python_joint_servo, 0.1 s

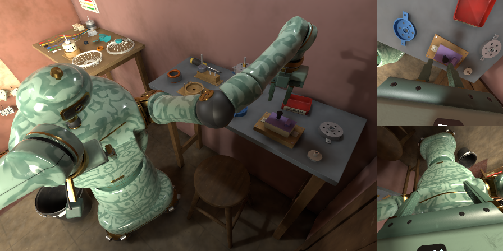R joints 147 11 -80 90 -72 130 -133, 367 3 202, -52 0 -86, -1 -100 0, 110. L joints 142 10 72 85 16 131 -27, 404 597 142, 0 0 -100, 84 54 -1, 36. Torso joints 73. Base. Camera 738 112 610, -62 28 -73, 50 86 -10
right.servo_j([2.569, 0.187, -1.401, 1.575, -1.265, 2.273, -2.315])
right.gripper.move(0.110)
left.servo_j([2.471, 0.168, 1.260, 1.489, 0.286, 2.282, -0.475])
left.gripper.move(0.036)
torso.move(0.073)
base.move(0.000, 0.000, 0.000)

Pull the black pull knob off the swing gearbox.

right.servo_j([2.570, 0.187, -1.402, 1.574, -1.265, 2.275, -2.316])
left.servo_j([2.497, 0.192, 1.310, 1.427, 0.320, 2.228, -0.580])
base.move(0.000, 0.000, -0.001)
